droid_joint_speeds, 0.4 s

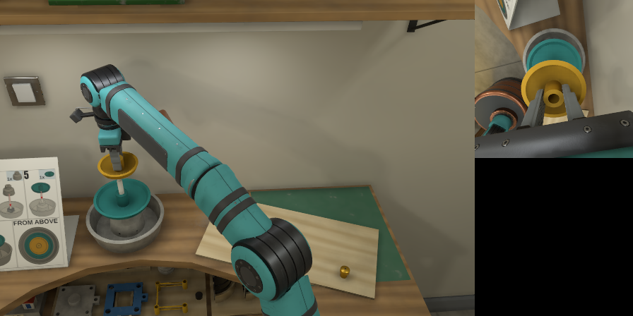R joints -62 24 58 0 98 129, 450 724 259, 0 -1 -100, 92 38 0, 29. Camera -332 165 1034, 74 22 -64, 31 -95 3

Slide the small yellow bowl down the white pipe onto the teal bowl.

[0.00, 0.01, 0.00, 0.00, -0.01, 0.00, 1.00]
